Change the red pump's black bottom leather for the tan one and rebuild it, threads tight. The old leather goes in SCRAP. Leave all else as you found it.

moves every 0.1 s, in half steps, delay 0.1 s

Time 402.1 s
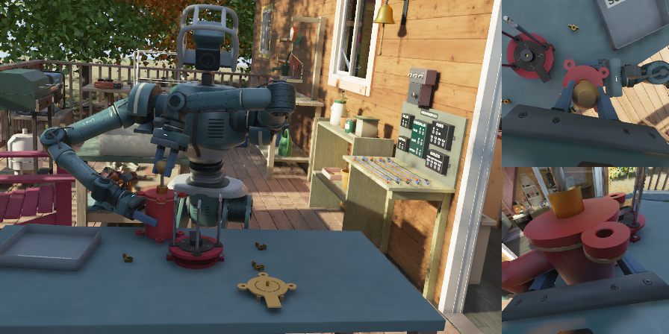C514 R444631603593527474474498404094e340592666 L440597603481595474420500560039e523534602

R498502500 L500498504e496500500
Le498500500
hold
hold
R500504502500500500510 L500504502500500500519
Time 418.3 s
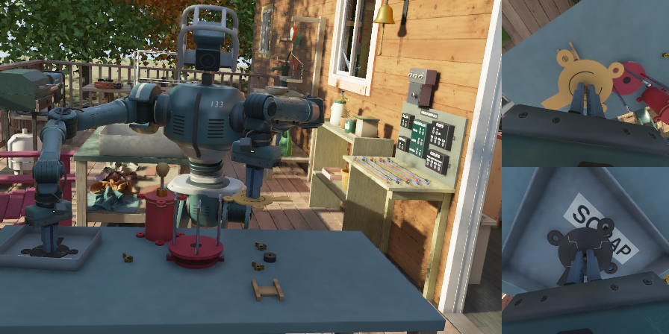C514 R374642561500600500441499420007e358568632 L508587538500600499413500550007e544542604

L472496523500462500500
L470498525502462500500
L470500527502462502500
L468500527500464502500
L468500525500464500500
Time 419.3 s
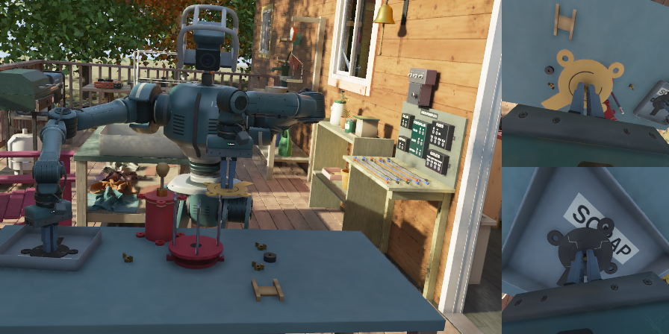C514 R374642561500600499440499420007e358568632 L491587552500600499402499480007e545539605

L468500525500464500500
L468500525500462500500
L468502527500462500500
L468502527500462500500
L468500527500462500500
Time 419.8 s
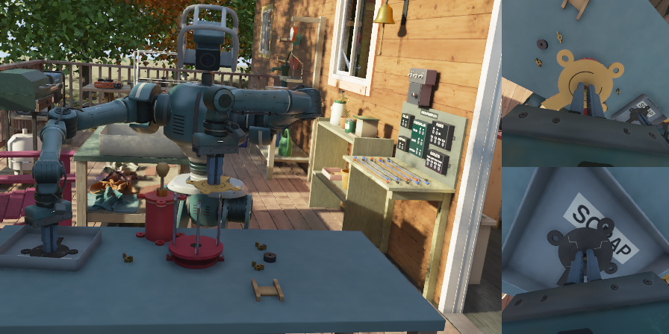C514 R374642561500600500440499420007e358568632 L482587559500600499415499447007e542537604

L468500527500464500500
L468502525500464500500
L470508525502464502500
L479520518502476502500
L491528509500488500500
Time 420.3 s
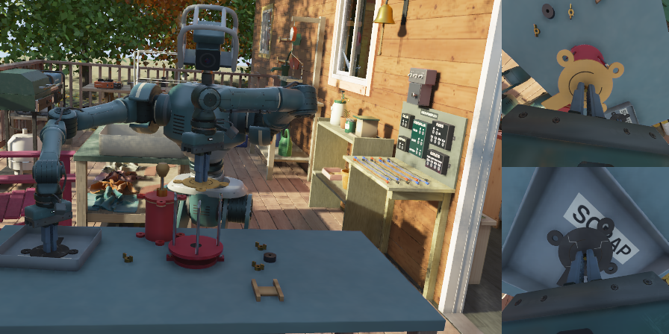C514 R374642561500600499440499420007e358568632 L473589566499600500438499422007e539535604

L498520502
L500506500
hold
hold
L500508500
L500518500500500502500
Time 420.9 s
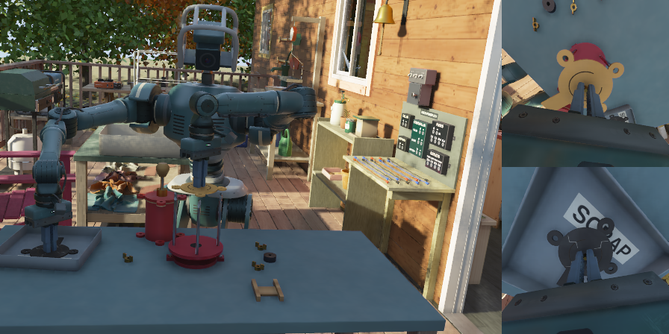C514 R374642561500600499440499420007e358568632 L473592567499600499440499420007e538536603

L500524500
L500524500
L500522500
L500520500
L500512500
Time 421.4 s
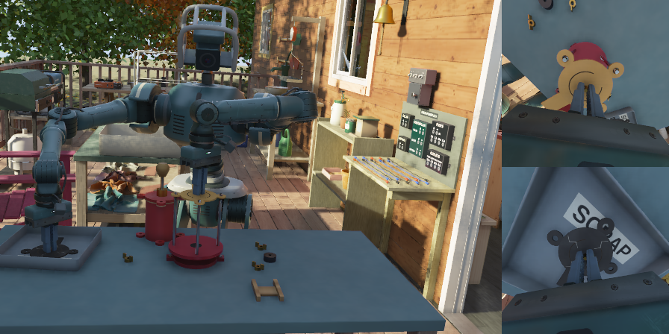C514 R374642561500600500440499420007e358568632 L473598567498600499441499420007e539539603

L500504500
hold
hold
R500500500500500500523 L500512500
L500526500
L500546500
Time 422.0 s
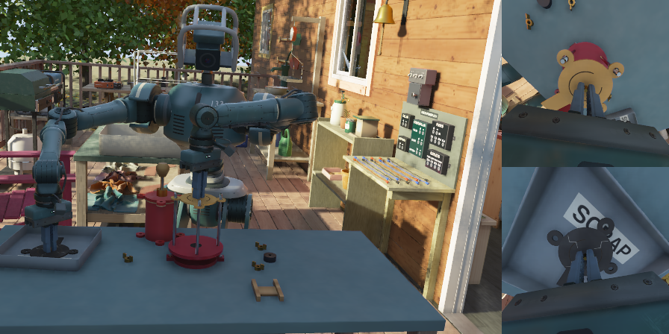C514 R374642561500600499440499420008e358568632 L473601567499600499441499420007e539540602

R500498500 L500560500e497522494
R500484500 L500566500e495522494
R500464500 L500568500
R500438500 L500568500
R500422500500500500520 L500566500
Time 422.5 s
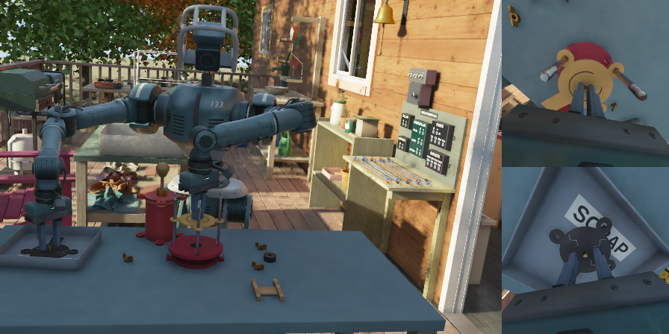C514 R374638561500600499440499420030e357567632 L473617567499600500440499420007e538546601

R500432500e494462503 L502560500
R500454502 L500552500
R500478502 L500536500
L500524500
hold
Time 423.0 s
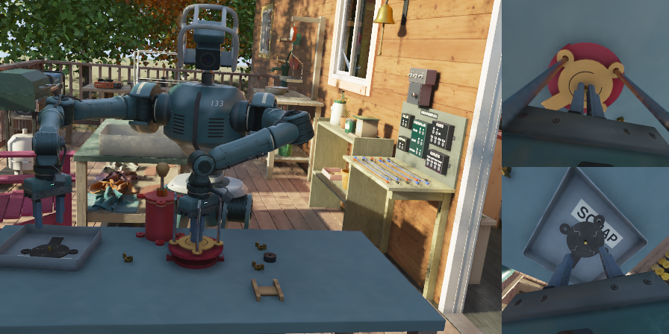C514 R374623561500600499440499420050e355559633 L473632567499600500440499420007e537553599

L500502500
hold
hold
R507498507499498494540 L500502500500500500517
R514494517497496486540
R521488528492494477540
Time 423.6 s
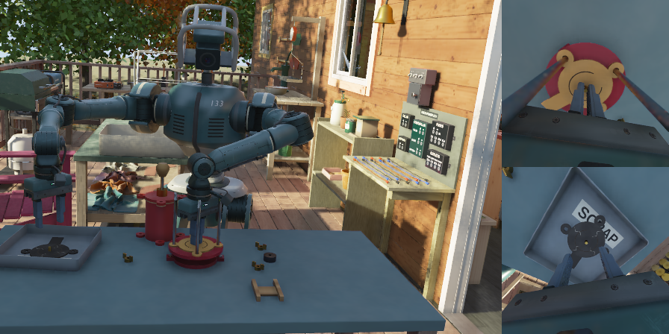C514 R375623561501600499441500419054e355559634 L473633567499600499440499420011e536554599

R527484538489492469539 L500496500
R532482541489492467500 L500484500
R532482541489492467500 L500466500
R532482541489492467500 L500440500
R530482544487492465500 L500416500500500500526
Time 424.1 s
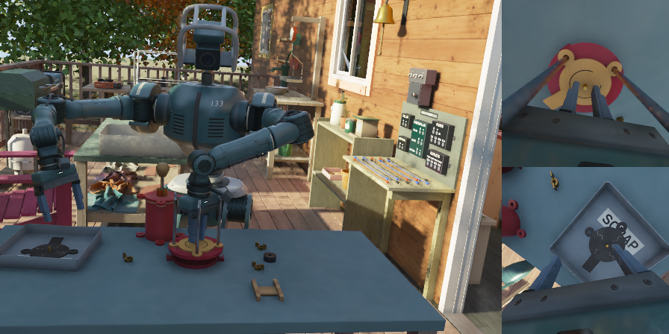C514 R382619571529595491448508415099e343561647 L473630567499600499440499420024e537552600

R530482544487492465500 L500402500
R532482543487492467500 L500398500
R534484543485492467500 L500398500
R536490543485492467500 L504398500
R538496545485494467500 L518404502500504500500
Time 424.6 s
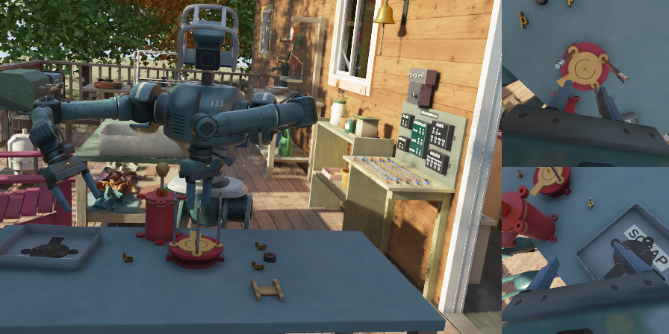C514 R391614583558580483458511410102e334566664 L473604567498600499441499420050e539541602

R540502547485494467500 L539420507500508500500
R544510548483494469500 L567456510500514500500
R548518548483494469500 L589490512500520498500
R553528550483492469500 L602508513500522498500
R555536553481494470500 L602512515500522500500e580514543
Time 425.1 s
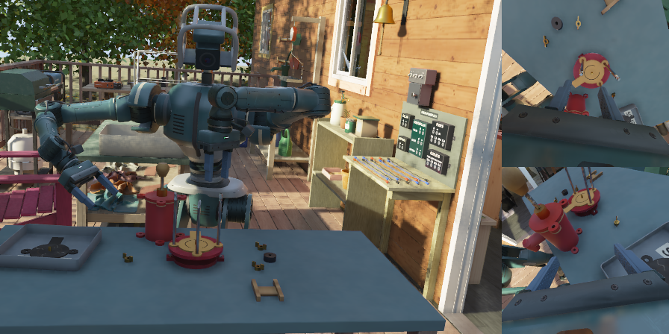C514 R403616596580555477467508406102e331571677 L487587569499600499432498426050e551535608

R557544551481496472500e502530520 L600514515500522500500e576516547
R554544547482496476500 L598518516500524498500e570524546
R541534535486496481500 L593534512500526498500e564528547
R524522522491496489500 L583552511502530498500
R511510509495498494500 L563570509502532498500
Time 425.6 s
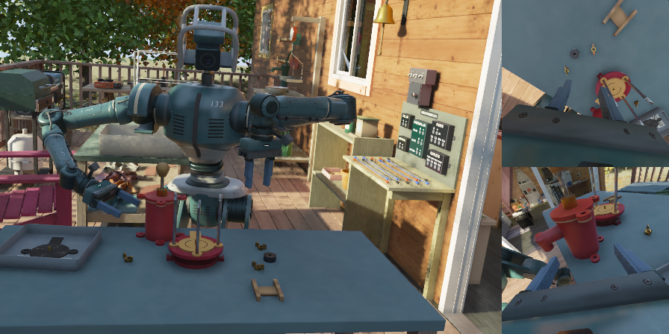C514 R417627609592530474472501404102e331579682 L514593573499600499417498444050e572541621

L543588506500532500500
R500500500 L522598502500532500500
L508600499500530500500
L502596500500526500500
L500588500498524500500e493522489
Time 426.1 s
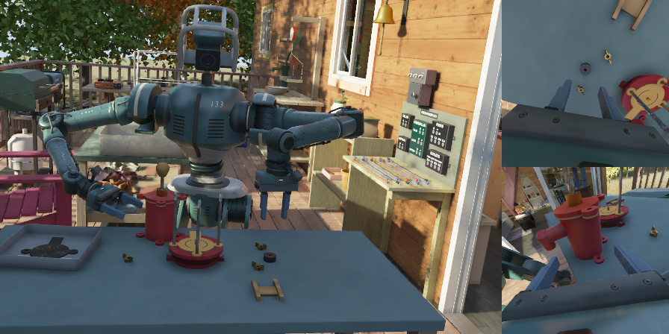C514 R419628611593527474473500404102e332581683 L524617575499600500404499471050e579552626

L500564500498518500500
L500538500500510500500
L498518500500506500500
hold
hold
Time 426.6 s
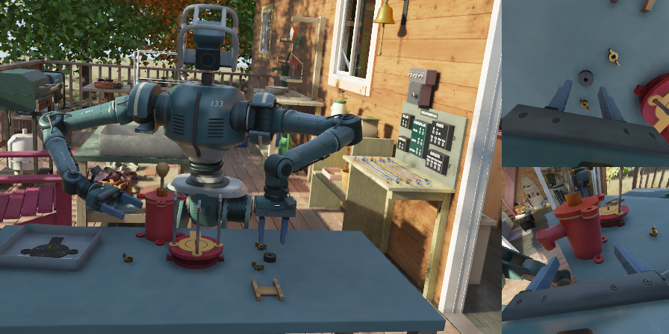C514 R419628611593527474473500404102e332580682 L525632575500600499401500485050e578556624

hold
hold
L500512500
L500528500
L500544500
L502552500
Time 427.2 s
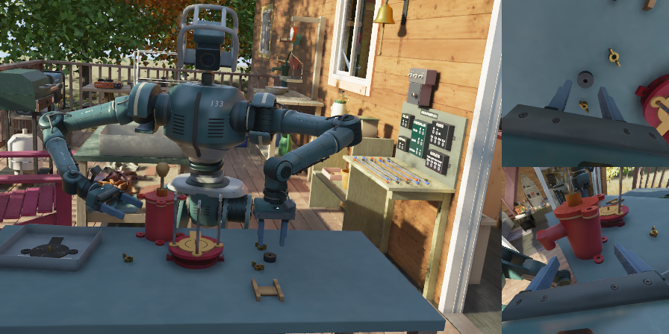C514 R419628611593527474473500404102e332580682 L524635575500600499401500486050e577557623

L500544500
L500528500
L500512500
hold
hold
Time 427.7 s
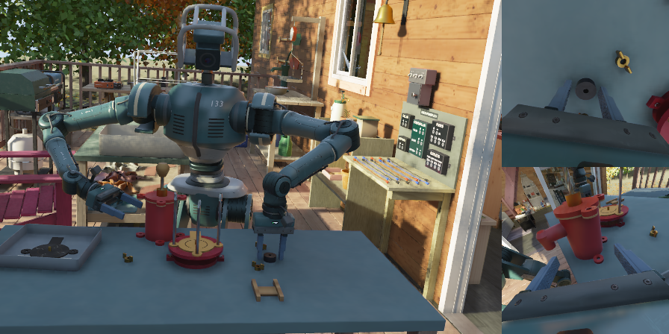C514 R419628611593527474473500404102e332580682 L525644575500600499401500486050e576560622

L500500500500500500460
L500500500500500500460
L500500500500500500460
L500500500500500500464
hold
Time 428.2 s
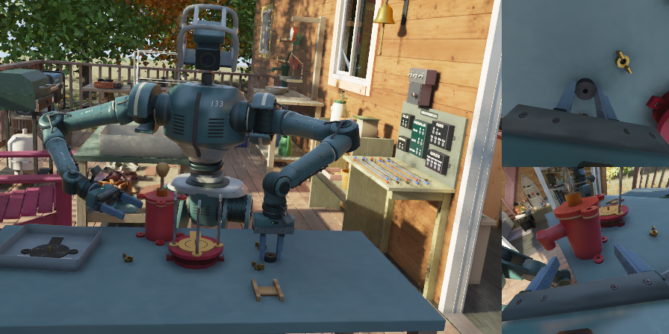C514 R419628611593527474473500404102e332580682 L525644575500600499401500486034e576560622

hold
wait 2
R516504497 L500484500500502500500
R533508491 L500464500500506500500
R555512485 L500434498500514500500
R569516480 L500410500500518500500e511466515
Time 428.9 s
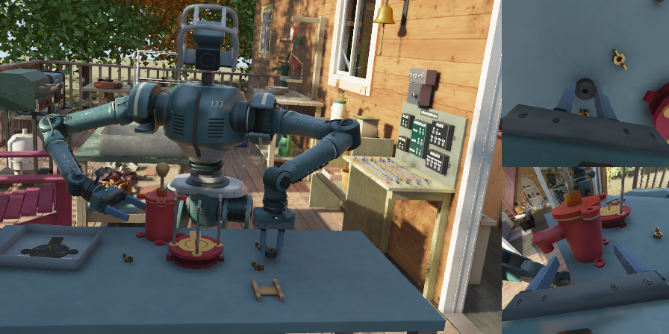C514 R424629609593527474473500404102e333582680 L525639575500600499401500489034e577559622

R572516478 L500396500500520500500e509460515
R569516480 L498394500500522500500
R557510483 L498392500500524500500
R545504488 L496394500502524500500
R526494494 L480398498502526500500
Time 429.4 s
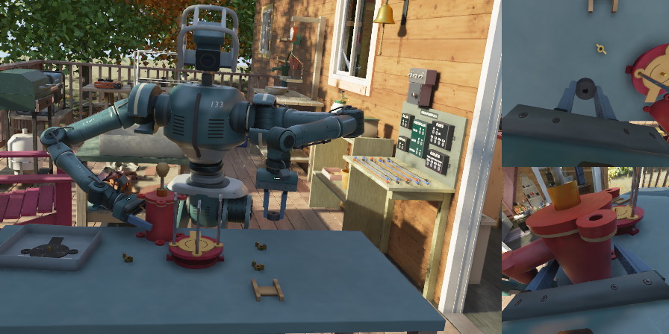C514 R442633604593527474473500404102e339591668 L524610575499600499401499510033e579550626

R510488497 L461404493500528500500
L437422491500528498500
R500492500500500500460 L415442489500528498500e440460453
R500494500502500500460 L402464484500526500500e429464450
R500494500502500498460 L398480485500524502500e425476450
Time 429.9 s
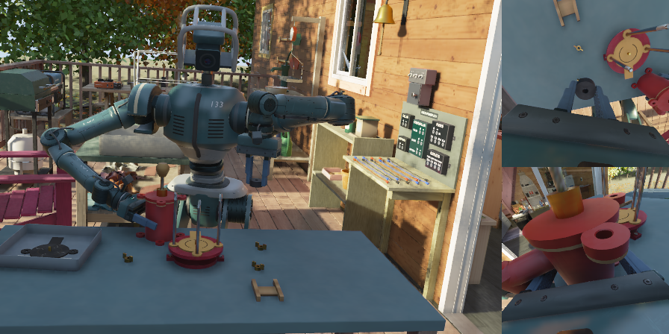C514 R444632604593528474473498404097e340591665 L508588572500600499407500536033e570541619

R500496500504500498460 L394486485500522502500e420482453
R500496500504500500490 L394488485498522500500e414482457
R500496500504500500490 L396496485498522500500
R500496500504500500490 L402512486500522502500
L435550490500514502500
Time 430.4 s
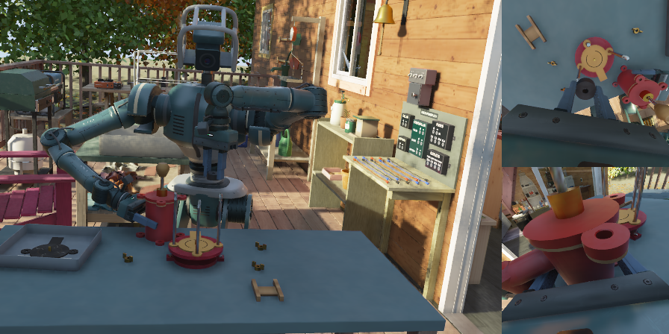C514 R444632603593527474473498404094e340592665 L479586568500600499417500555033e547535606

L469586495498506500500
L492604499
L500608500
L502606500
L502598500
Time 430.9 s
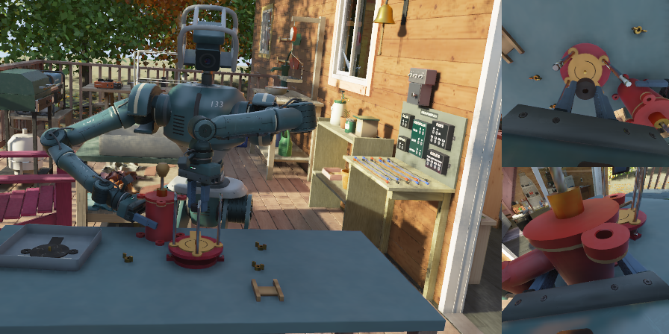C514 R444632603593527474473498404094e340592665 L472611567500600499419500559033e539546601

L500572502e493526495
L502546502
L502520500
hold
L500498500
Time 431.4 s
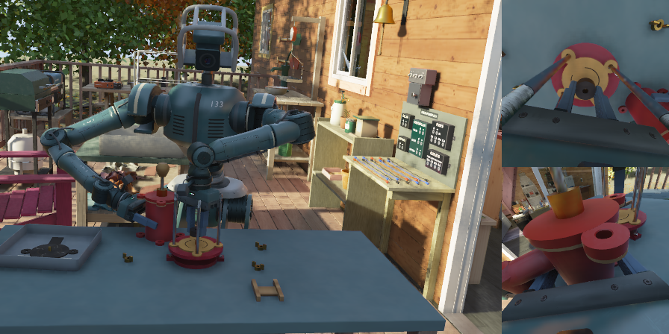C514 R444632603593527474473498404094e340592665 L473626567500600499419500559033e538553600

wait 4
L502498502
hold
hold
hold
L502510502
L502520502
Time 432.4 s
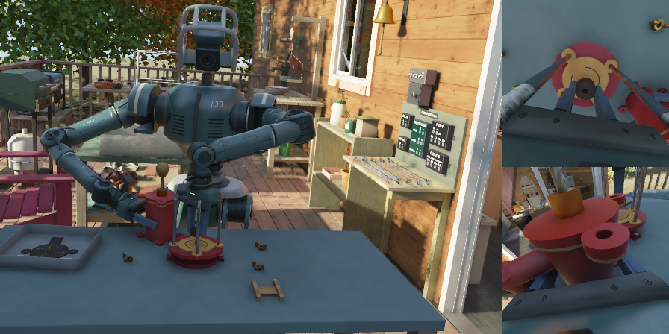C514 R444632603593527474473498404094e340592665 L473625567500600499419500559033e538553600

L502524502
L500522500
L500520502
L500516502
L500508500
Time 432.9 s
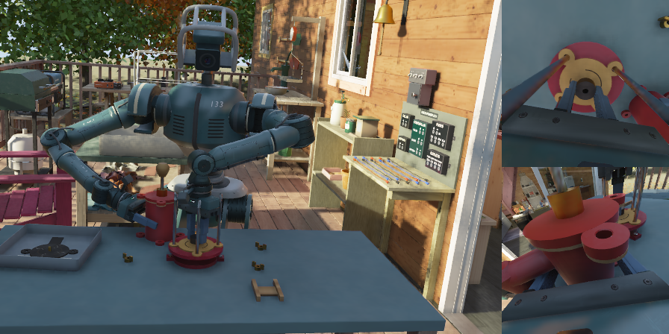C514 R444632603593527474473498404094e340592665 L473632567500600499419500559033e538556600

L500502500
hold
hold
L500502500500500500517
hold
hold
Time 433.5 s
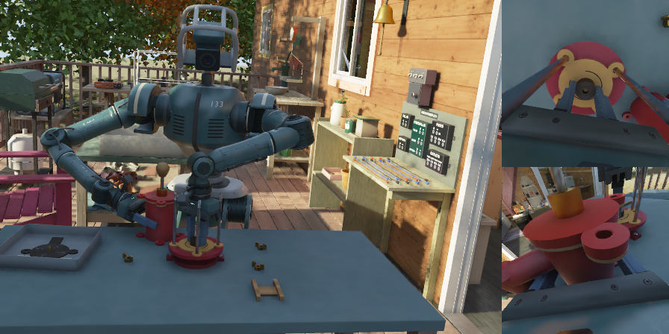C514 R444632603593527474473498404094e340592665 L473633567500600499419501559038e538557599

hold
hold
hold
L502490502
L502474502
L500448500
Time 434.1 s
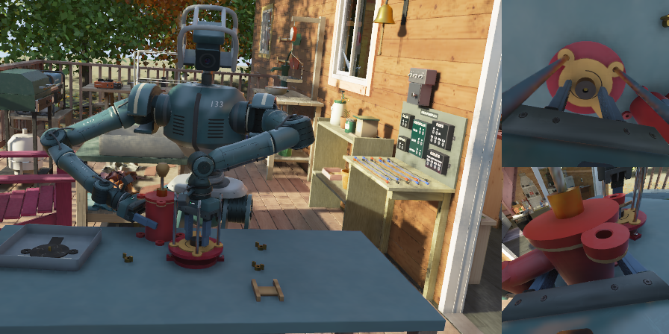C514 R444632603593527474473498404094e340592665 L473631567500600499419501559050e538556599

L500420500
L500402500
L500396502
L500394502
L502392500
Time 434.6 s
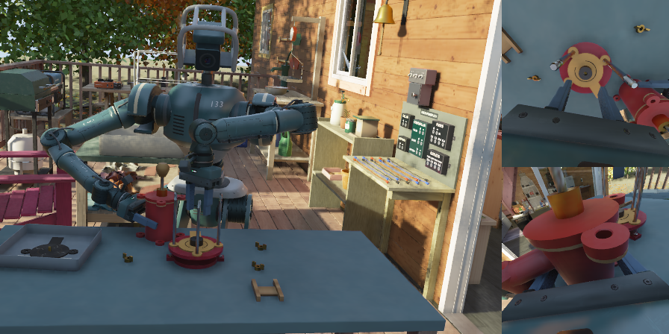C514 R444632603593527474473498404094e340592665 L473607567500600499419500559050e540546601

L495396508500500502500
L482404522496500504500e495450514
L463426541490500505500
L445456563487500507500
L434478574485500511508
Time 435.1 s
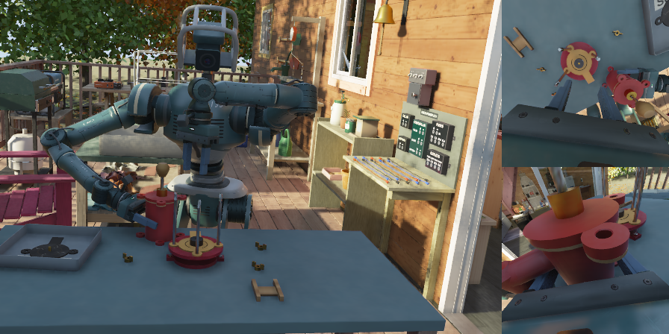C514 R444632603593527474473498404094e340592665 L467583574496600494419501559050e539534605

L431488578485500511500
L431492578485500511500
L431492578485502511500
L436504574485502511500
L442528567487500511500
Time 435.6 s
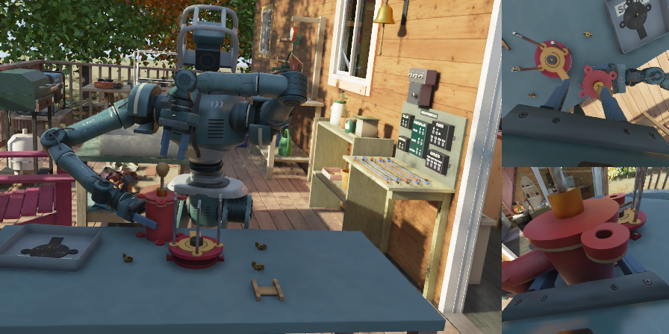C514 R444632603593527474473498404094e340592665 L447580595486597479420501560058e532527606

L460554546491500507500
L482576522496500504500e475518488
L496576504e489524487
L502554500
L502530500
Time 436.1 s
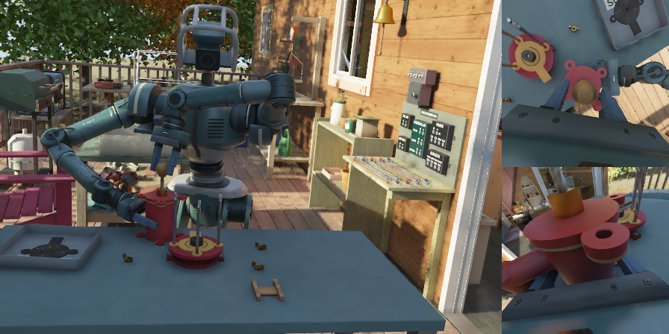C514 R444632603593527474473498404094e340592665 L440596603481595473420501559058e523528604

hold
hold
L502498502500500500460
L502498502500500500460
L500500500500500500460
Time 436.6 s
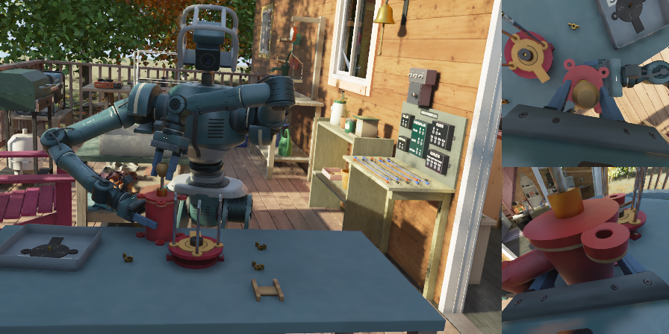C514 R444632603593527474473498404094e340592665 L440598603481595474420501559047e522530603

L500500500500500500460
L500500500500500500490
L500500500500500500490
L500500500500500500490
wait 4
R500490500 L500490500
R500484500 L500478500
R500474500502500500500 L500466502
